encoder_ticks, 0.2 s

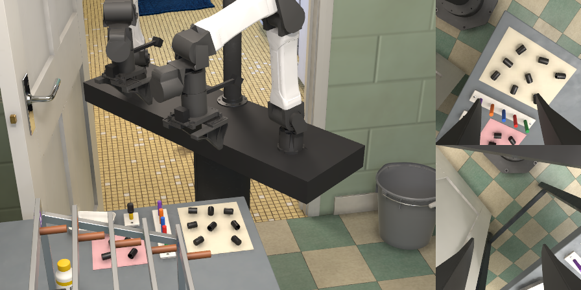R joints 46 15 91 72 89 43, 260 -49 202, 2 5 -100, -5 100 5, 75. L joints 10 5 103 73 92 10, 306 253 200, -1 3 -100, 0 100 3, 61. Camera 1362 1291 1006, -63 -61 -48, -69 73 -1
2567,2218,3081,2863,3060,2536,75,2165,2110,3214,2876,3091,2165,61

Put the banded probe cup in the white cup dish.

2567,2218,3081,2863,3060,2536,75,2192,2148,3198,2851,3094,2186,54
